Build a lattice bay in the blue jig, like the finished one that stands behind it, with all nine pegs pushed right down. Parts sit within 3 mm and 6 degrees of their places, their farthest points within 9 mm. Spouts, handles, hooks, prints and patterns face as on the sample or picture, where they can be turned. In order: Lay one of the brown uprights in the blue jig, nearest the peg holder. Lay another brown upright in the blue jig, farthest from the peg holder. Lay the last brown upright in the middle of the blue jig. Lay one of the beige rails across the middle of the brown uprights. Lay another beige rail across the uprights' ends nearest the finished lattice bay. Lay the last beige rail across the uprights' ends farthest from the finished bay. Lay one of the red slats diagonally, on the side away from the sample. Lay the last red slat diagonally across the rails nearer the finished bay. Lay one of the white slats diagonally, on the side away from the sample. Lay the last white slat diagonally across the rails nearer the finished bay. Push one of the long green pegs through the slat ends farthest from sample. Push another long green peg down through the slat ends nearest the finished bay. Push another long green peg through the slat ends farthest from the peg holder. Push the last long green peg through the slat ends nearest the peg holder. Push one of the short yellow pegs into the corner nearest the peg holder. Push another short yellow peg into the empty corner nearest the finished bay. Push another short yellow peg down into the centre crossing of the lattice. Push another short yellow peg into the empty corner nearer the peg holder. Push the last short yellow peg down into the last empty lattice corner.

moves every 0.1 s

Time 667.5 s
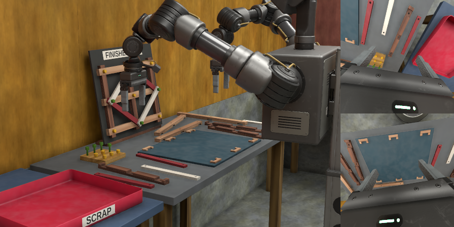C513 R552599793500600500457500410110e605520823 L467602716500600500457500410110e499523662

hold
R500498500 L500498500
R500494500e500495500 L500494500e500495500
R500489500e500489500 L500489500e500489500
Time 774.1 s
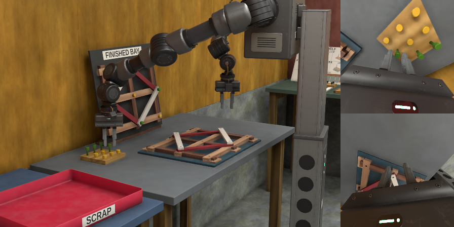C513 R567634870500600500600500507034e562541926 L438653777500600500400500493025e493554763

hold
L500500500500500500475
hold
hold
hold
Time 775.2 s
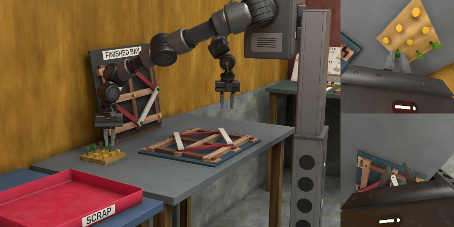C513 R567634870500600500600500506034e562541926 L438653777500600500400500493014e493554762

L505481499500501500500
L511475500500502499500
L522474503500505499500e485476451
L536479504500509500500e489486449
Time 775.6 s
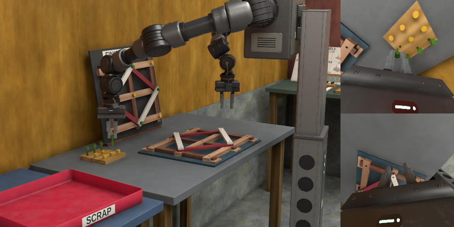C513 R567634870500600500600500506034e562541926 L442644777500600500400500497014e486544747

L545484505500511500500
L552489506500513500500
L557493507500514499500e500495474
L560496507500514499500e500497483
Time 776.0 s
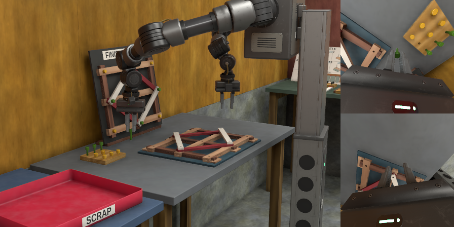C513 R567634870500600500600500506034e562541926 L463639780499600500401499515014e485541731

L560497506500514499500e501500488
L560497506500514499500e501503495
L560496506500514498500e501504502
L560497507500514499500e501505508
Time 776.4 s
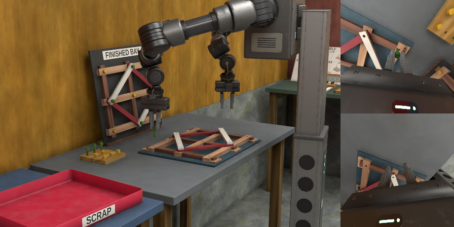C513 R567634870500600500600500506034e562541926 L487637783499600500406499534014e486542728

L559496507499514499500e500504515
L559496507499514499500e498498525
L559496507500514499500e498494533
L558496507500514499500e500498537
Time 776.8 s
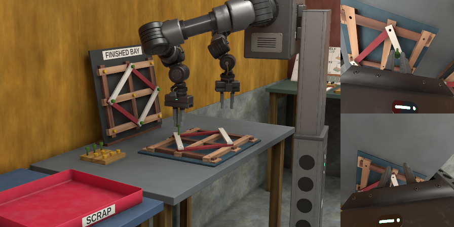C513 R567634870500600500600500507034e562541926 L511635786499600500415499552014e485541737

L559495507500515499500e503497548
L559496506499514500500e506500556
L558496507499514500500e512501563
L559497507500514500500e520502570
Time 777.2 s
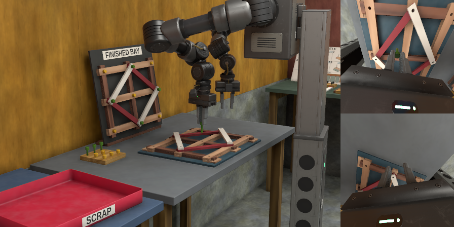C513 R567634870500600500600500507034e562541926 L536633789500600500427500569014e488542759

L556499507500514500500e527505570
L552502506500513500500e533504568
L544508504499510499500e534507555
L531514503500507500500
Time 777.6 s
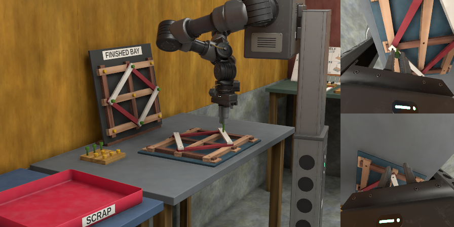C513 R567634870500600500600500507034e562541926 L557634791500600500441500581014e501543787

L517517502500504500500
L507515500
L501510499
L499505499
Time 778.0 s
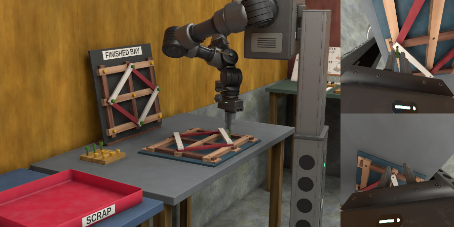C513 R567634870500600500600500507034e562541926 L562640792500600500444500583014e505550790

hold
hold
hold
hold
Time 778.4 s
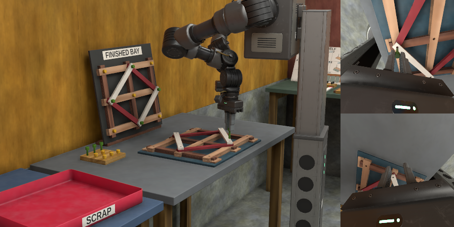C513 R567634870500600500600500507034e562541926 L562641792500600500444500583014e505550789

L500500500
hold
hold
L500503500
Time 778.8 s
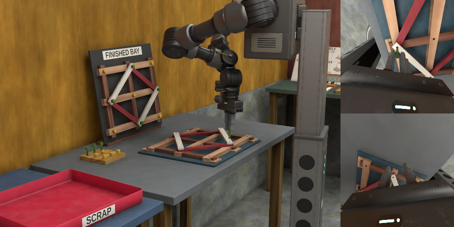C513 R567634870500600500600500506034e562541926 L562641792500600500444500583014e505550789

L500507501
L500509500
L500509500
L501510499
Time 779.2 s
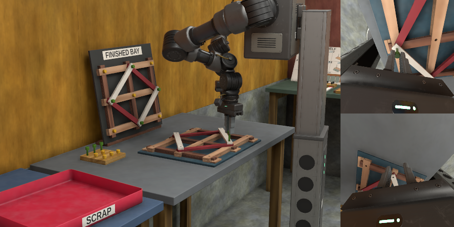C513 R567634870500600500600500506034e562541926 L562645792500600500444500583014e505553787

L501512499
L500513499
L500514500
L500515500
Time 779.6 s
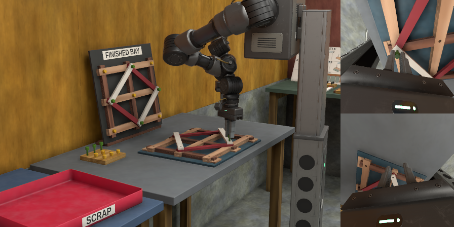C513 R567634870500600500600500506034e562541926 L562649792500600500444500583014e505557785

L500515500e501516486
L500513500e500517484
L500510500e500515486
L500507499
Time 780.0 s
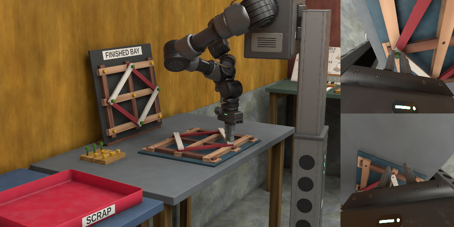C513 R567634870500600500600500506034e562541926 L562653792500600500444500583014e505562780

hold
hold
L500502500500500500512
L500500500
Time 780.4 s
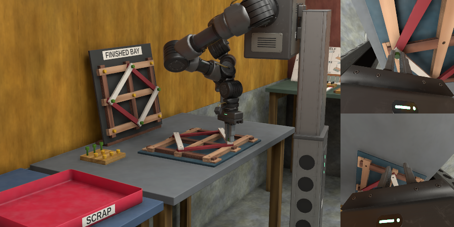C513 R567634870500600500600500506034e562541926 L562653792500600500444500583021e505562780

hold
hold
hold
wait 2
L500495500
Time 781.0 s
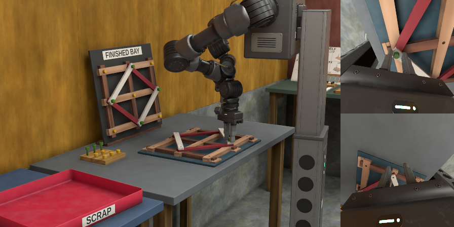C513 R567634870500600500600500507034e562541926 L562653792500600500444500583026e505563780

L500491499
L500489500
L500491500
L500495500
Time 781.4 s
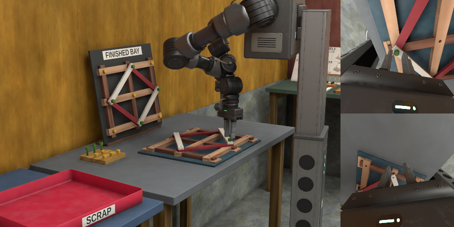C513 R567634870500600500600500507034e562541926 L562649792500600500444500583026e505560782

hold
hold
L500500499500500500474
hold
hold
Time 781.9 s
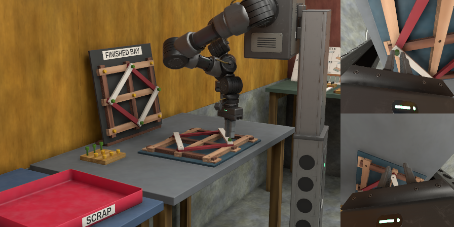C513 R567634870500600500600500507034e562541926 L562648792500600500444500583009e505560782

hold
hold
L500501500
L500503500
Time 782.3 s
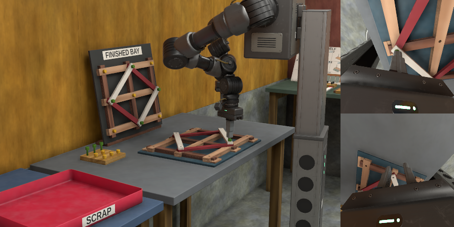C513 R567634870500600500600500506034e562541926 L562649792500600500444500583000e505560782

L500504500
L500504500
hold
hold
hold
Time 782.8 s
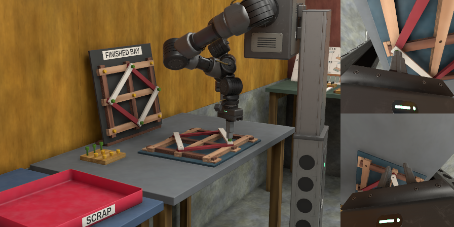C513 R567634870500600500600500506034e562541926 L562649792500600500444500583000e505560781

L501504500
L501507500
L501509500
L501511500
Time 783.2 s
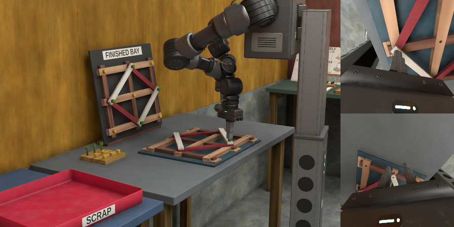C513 R567634870500600500600500507034e562541926 L562650792499600500444499583000e505561781

hold
hold
hold
L501501499
L501493500
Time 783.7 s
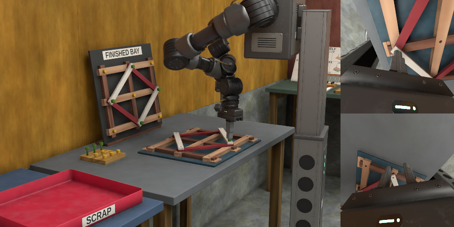C513 R567634870500600500600500506034e562542926 L562649792499600500444500583000e505561781

L501489500
L500489500
hold
L500498500
